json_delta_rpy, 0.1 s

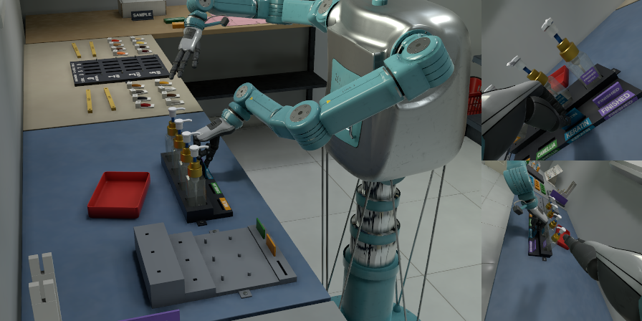R 449 -420 217, 0 1 -100, 65 76 1, 30, tips 56 104 75, 26 143 97, 4 153 102. L 487 -125 51, 15 1 -99, -98 -9 -15, 0, tips 15 -40 125, 16 -54 126, 6 -45 63. Base. Camera 861 1461 839, -26 -86 -43, -96 29 0

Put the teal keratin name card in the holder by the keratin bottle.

{"left": {"position": {"x": 0.1, "y": 0.4, "z": -3.0}}}
